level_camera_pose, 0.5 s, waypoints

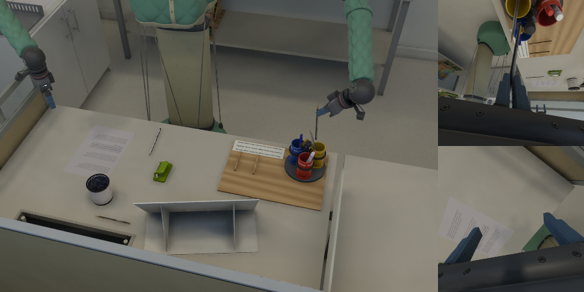R -769 1298 1540, 0 100 0, -48 0 88, 110. L 354 1221 1329, -53 77 36, -64 -9 -76, 6. Base. Camera 1519, -2 72 69, 100 3 0
R308825635500600500452500588110 L588805582447577536436491424006 B500500500

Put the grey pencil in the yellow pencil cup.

R308825635500600500451500587110 L591812581448577536443500418000
